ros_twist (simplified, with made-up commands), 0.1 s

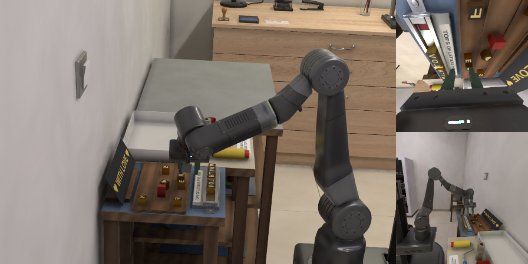R 506 -62 872, 2 -52 -85, 100 5 -1, 33. Base. Camera 453 1638 1711, 2 -92 -39, -100 -4 4

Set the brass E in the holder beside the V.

twist: {linear: {x: 0.047, y: -0.018, z: -0.019}, angular: {x: 0.04, y: -0.02, z: 0.02}}
gripper: {position: 0.033}
cmd_vel: {linear: {x: 0.000, y: 0.000}, angular: {z: 0.00}}
